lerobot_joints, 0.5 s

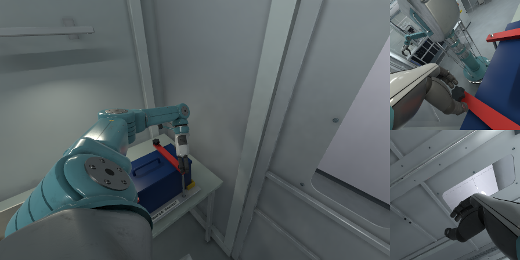R joints -12 30 23 131 15 -57 5, 432 -444 1026, 43 -31 -85, 89 -1 46, 30, tips 15 24 124, 21 69 125, 4 69 125. L joints 45 74 -52 60 113 -98 -128, 328 540 947, 0 0 -100, 32 95 0, 51, tips 15 -14 125, 21 -80 125, 4 -80 125. Torso joints 384. Base. Head 57 33. Camera 93 75 1460, 46 70 -54, 84 -54 0
{"right_j1.pos": -12.3, "right_j2.pos": 29.9, "right_j3.pos": 22.7, "right_j4.pos": 131.3, "right_j5.pos": 15.5, "right_j6.pos": -56.7, "right_j7.pos": 5.3, "right_grip.pos": 31, "right_thumb_x.pos": 14.9, "right_thumb_y.pos": 24.4, "right_thumb_z.pos": 124.1, "right_index_x.pos": 21.5, "right_index_y.pos": 69.0, "right_index_z.pos": 125.2, "right_middle_x.pos": 4.2, "right_middle_y.pos": 69.1, "right_middle_z.pos": 125.4, "left_j1.pos": 45.2, "left_j2.pos": 73.8, "left_j3.pos": -52.0, "left_j4.pos": 59.7, "left_j5.pos": 113.3, "left_j6.pos": -98.5, "left_j7.pos": -128.1, "left_grip.pos": 53, "left_thumb_x.pos": 15.0, "left_thumb_y.pos": -13.9, "left_thumb_z.pos": 124.6, "left_index_x.pos": 21.0, "left_index_y.pos": -79.7, "left_index_z.pos": 125.4, "left_middle_x.pos": 4.4, "left_middle_y.pos": -79.8, "left_middle_z.pos": 125.4, "t1.pos": 383.6, "forward.pos": 0.0, "left.pos": 0.0, "turn_left.pos": 0.0, "pan.pos": 57.0, "tilt.pos": 32.9}

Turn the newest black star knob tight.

{"right_j1.pos": -12.3, "right_j2.pos": 29.9, "right_j3.pos": 22.7, "right_j4.pos": 131.3, "right_j5.pos": 15.4, "right_j6.pos": -56.7, "right_j7.pos": 5.3, "right_grip.pos": 31, "right_thumb_x.pos": 15.0, "right_thumb_y.pos": 23.9, "right_thumb_z.pos": 123.9, "right_index_x.pos": 21.4, "right_index_y.pos": 69.0, "right_index_z.pos": 125.1, "right_middle_x.pos": 4.7, "right_middle_y.pos": 68.4, "right_middle_z.pos": 125.4, "left_j1.pos": 43.0, "left_j2.pos": 75.6, "left_j3.pos": -51.1, "left_j4.pos": 60.9, "left_j5.pos": 116.7, "left_j6.pos": -95.2, "left_j7.pos": -124.3, "left_grip.pos": 35, "left_thumb_x.pos": 15.1, "left_thumb_y.pos": -22.4, "left_thumb_z.pos": 124.6, "left_index_x.pos": 20.9, "left_index_y.pos": -69.8, "left_index_z.pos": 125.5, "left_middle_x.pos": 4.4, "left_middle_y.pos": -69.8, "left_middle_z.pos": 125.4, "t1.pos": 383.5, "forward.pos": 0.1, "left.pos": 0.0, "turn_left.pos": 0.0, "pan.pos": 57.0, "tilt.pos": 33.0}
